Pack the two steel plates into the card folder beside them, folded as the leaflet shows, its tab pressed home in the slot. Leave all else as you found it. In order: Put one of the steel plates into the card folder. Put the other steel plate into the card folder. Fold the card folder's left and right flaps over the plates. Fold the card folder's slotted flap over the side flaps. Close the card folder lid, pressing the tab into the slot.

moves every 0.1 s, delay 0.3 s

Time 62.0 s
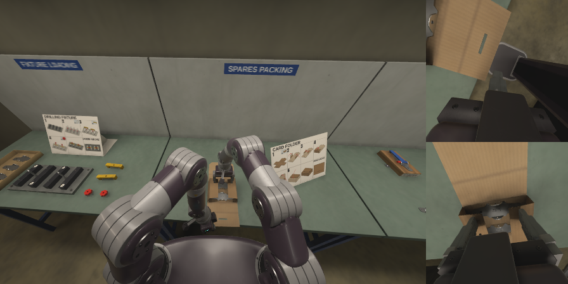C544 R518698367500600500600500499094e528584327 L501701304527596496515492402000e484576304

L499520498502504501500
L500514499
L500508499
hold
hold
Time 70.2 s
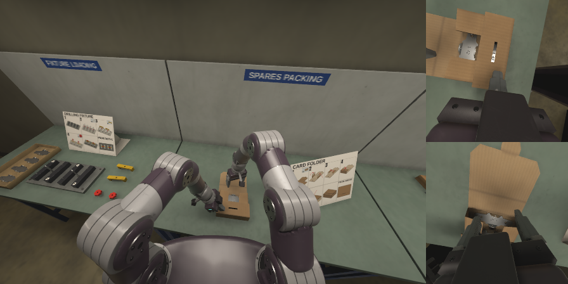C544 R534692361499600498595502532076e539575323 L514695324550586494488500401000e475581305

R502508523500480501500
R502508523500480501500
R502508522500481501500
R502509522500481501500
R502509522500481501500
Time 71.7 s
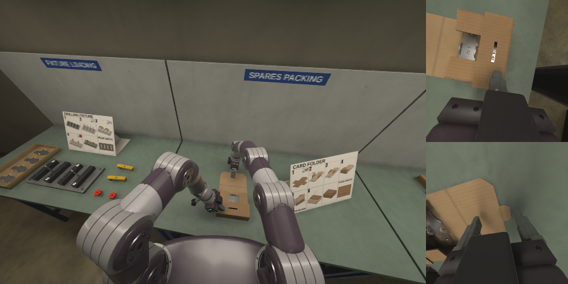C544 R538707389499600493519507598076e542608337 L515695324550586494488500401000e475581305

hold
R499502499
hold
hold
hold
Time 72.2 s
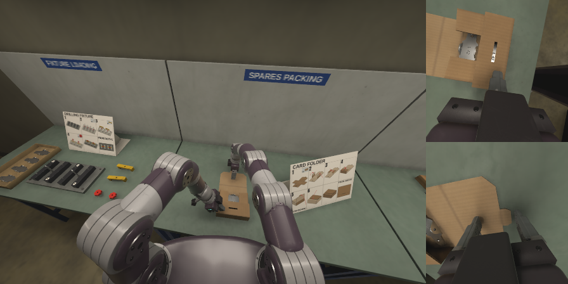C544 R538711390499600493513507599076e542613338 L515695324550586494488501401000e475581305

R501501496
R501501493
R501500492
R501500492499501500500
R501498494
R500495496
R500490498499500500497
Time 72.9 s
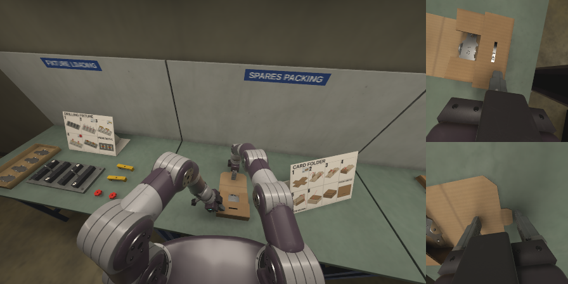C544 R538711388499600494512506599077e542610337 L515695324550586494488500401000e475581305

R500485497
R499482495
R499482495
R499494496
R500507499
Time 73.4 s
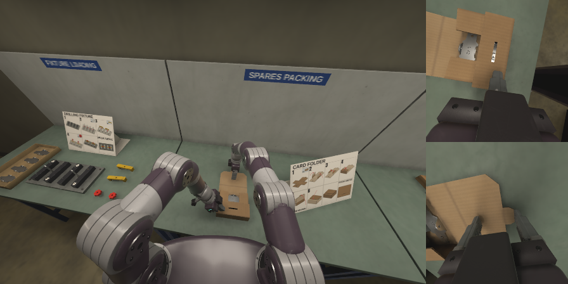C544 R538708387499600493513507599075e542606336 L514695324550586494487500401000e475581304

R500515500
R500515501
R500513501
R500509501
R500504501
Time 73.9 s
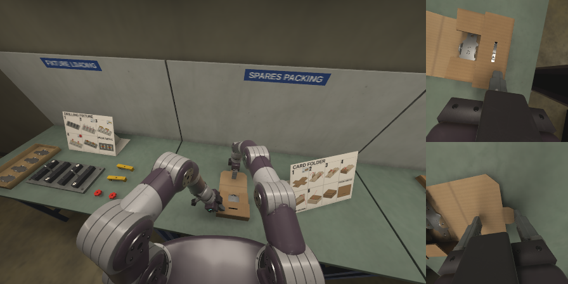C544 R538706387499600493513507599074e542606337 L514695324550586494488500401000e475581305

hold
hold
R499501498501500500500
R499501496
R499500496503500500500
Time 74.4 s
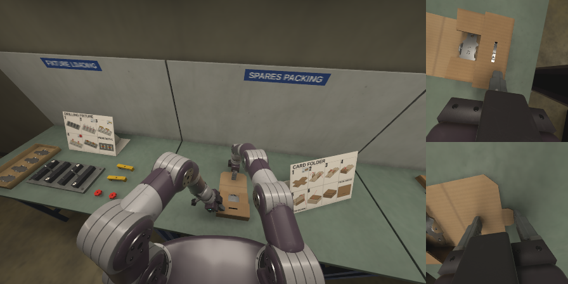C544 R538711388499600493513507599073e542611337 L515695324550586494488501401000e475581305

R499500495504500500500
R500499496506500499500
R500499495507500499500
R500498494507500499500
R499498493505500499500
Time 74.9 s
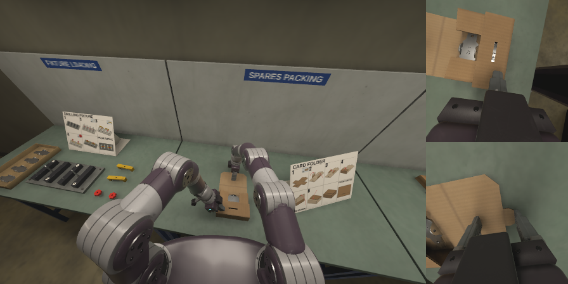C544 R538711387500600498513502599074e542607336 L514695324550586494488500401000e475581305

R499497491502500500500
R499496489498500501500
R499495488495500501500
R498496487493500501500
R498498486492500501500
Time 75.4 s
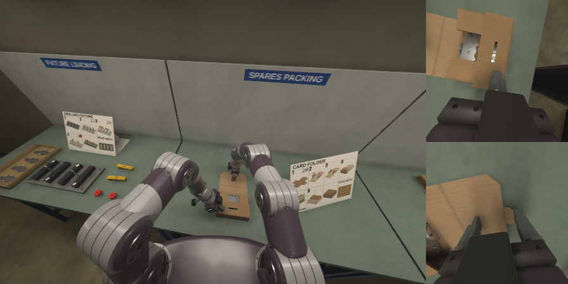C544 R538710386501600509513491599075e541600334 L514695324550586494487500401000e475581305

R498500486491500501500
R499502488492500501500
R499504490494500500500
R500505492496500500500
R500505494
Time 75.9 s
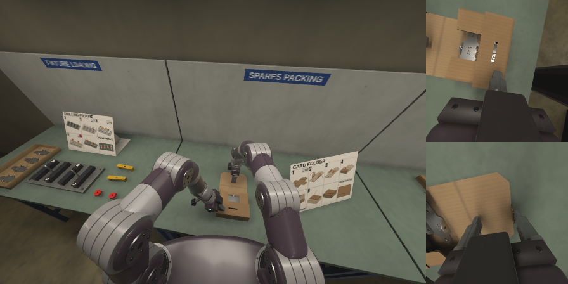C544 R537708381500600499514501599074e541599334 L515695324550586494487500401000e475581305

R500504496
R500501498
R501497501
R501493505
R501493510
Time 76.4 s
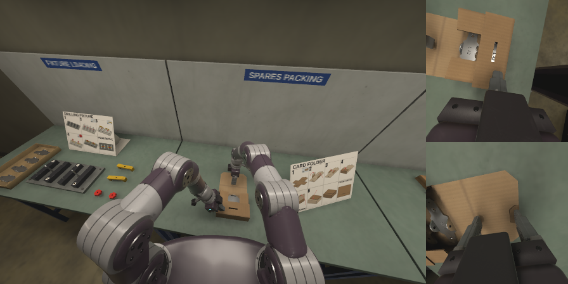C544 R537709379499600494513506599074e541601335 L515695324550586494487500401000e475581305

R502496511499500500521
R503498507
R505499501
R513501497
R520503495
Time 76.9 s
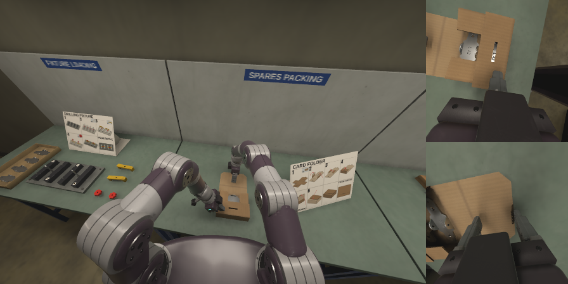C544 R538708382499600493513507599075e541602336 L514695324550586494488500401000e475581305

R521505495
R518506496
R510506495
R503504494
R499502496501500500500
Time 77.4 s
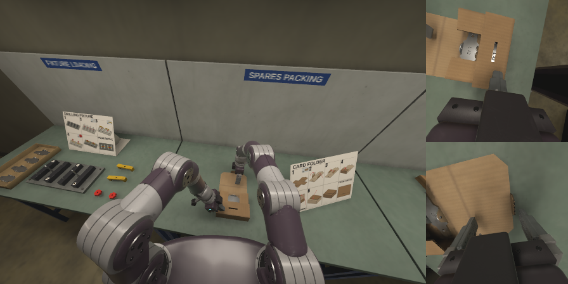C544 R545709381499600493513508599094e546603336 L514695324550586494488500401000e475581305

hold
hold
R500500498
hold
hold
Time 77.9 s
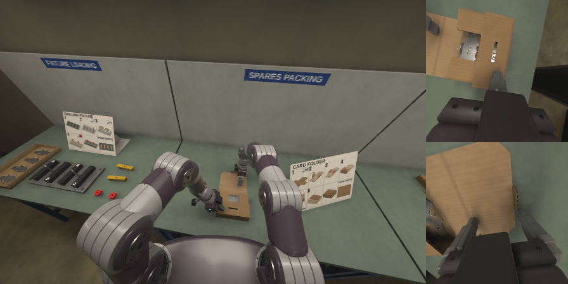C544 R547711380499600494513506599094e547603336 L514695324550586494488500401000e475581305

R499500493
R498500489
R498499490
R499497495
R499494496
R498491496
R498488495
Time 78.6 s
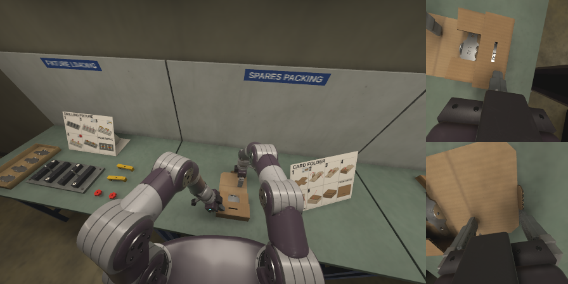C544 R547711377499600494513506599094e547601335 L514695324550586494488500401000e475581305

R498487494
R498487493
R498489494
R499493497
R499499502
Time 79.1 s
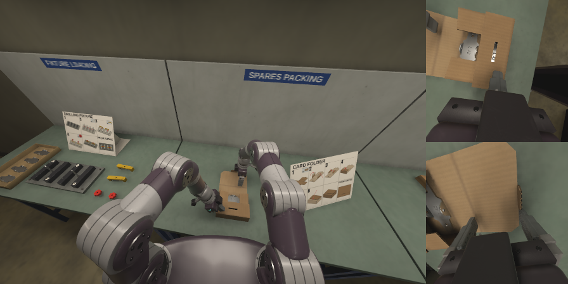C544 R547706377499600495514506599094e547596333 L514695324550586494488500401000e475581304

R500509505
R500516506
R501517504
R500514502
R500508500
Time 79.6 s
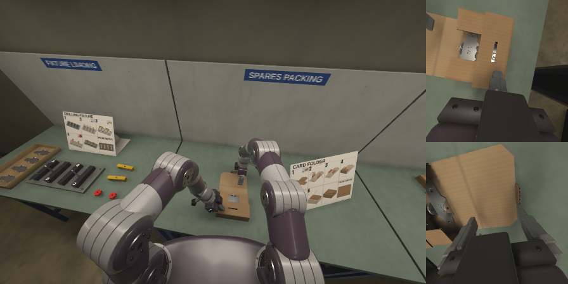C544 R547704377499600494514506599094e547596334 L514695324550586494488500401000e475581305

hold
hold
R500500496
R499500492
R499500492
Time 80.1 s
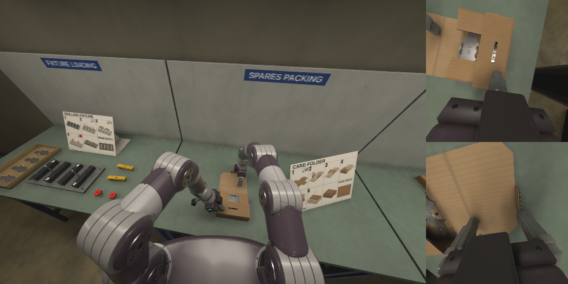C544 R547711379499600493513507599094e547602335 L514695324550586494488500401000e475581305

R499499494
hold
R499497494
R499494494
R499491494
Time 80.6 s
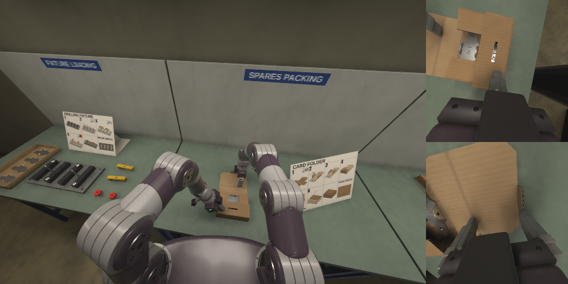C544 R547711377499600494513506599094e547600335 L514695324550586494487500401000e475581305

R499489493
R499487492
R498485491
R498483489
R497482487
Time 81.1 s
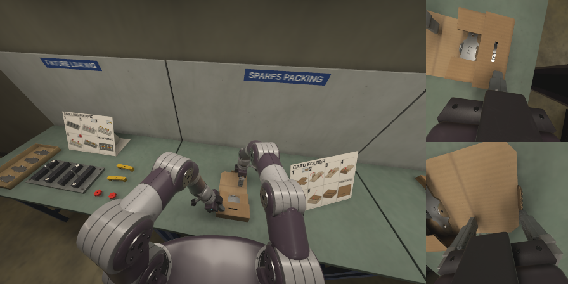C544 R547708377499600495514505599094e547597334 L514695324550586493487500401000e475581305

R497482485
R497483482
R497485480
R497491483
hold
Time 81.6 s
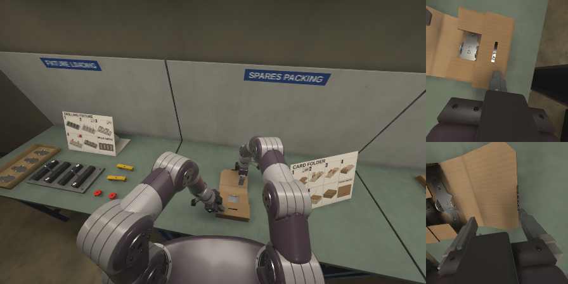C544 R547698374499600496514504599094e547588330 L514695323550586493487500401000e475580305

hold
hold
R499505499
R500509504
R500514509
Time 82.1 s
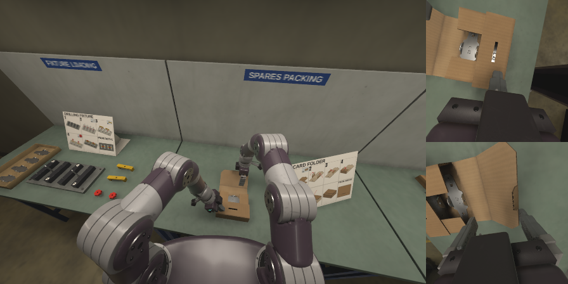C544 R546693371499600496514504599094e546582328 L514695324550586493487500401000e475581305

R501516514
R502519514
R502521511
R501522508
R500522504
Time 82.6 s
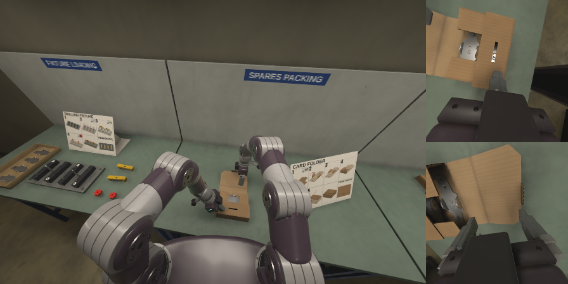C544 R546698374499600493513507599094e547589332 L514695324550586494488500401000e475581305

R500515502
hold
hold
hold
hold
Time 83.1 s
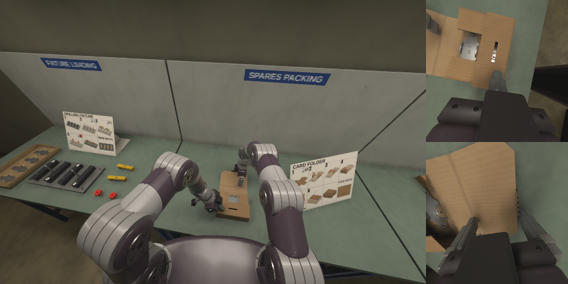C544 R547709378499600493513508599094e547601335 L514695324550586493488500401000e475581305

hold
R500500500
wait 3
R501496495500501500500
R501491491
R501482489498501500500
R499474489496501501500
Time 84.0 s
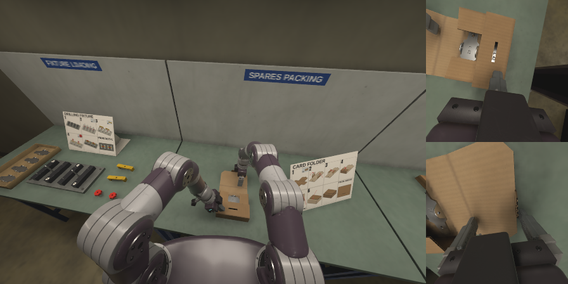C544 R547710378499600493513507599094e547601335 L514695324550586494488500401000e475581305

R498470486494500501500
R498470481494500501500
R497471475493500501500
R496473470492500501500
R496479468492500501500
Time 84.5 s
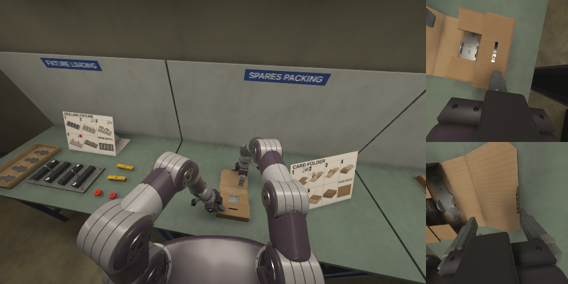C544 R547700373498599489515511598094e547591332 L514695324550586493487500401000e475581305

R496486469492500501500
R496494474492499501500
R497502480493499501500
R498513487494500501500
R499522492494500501500
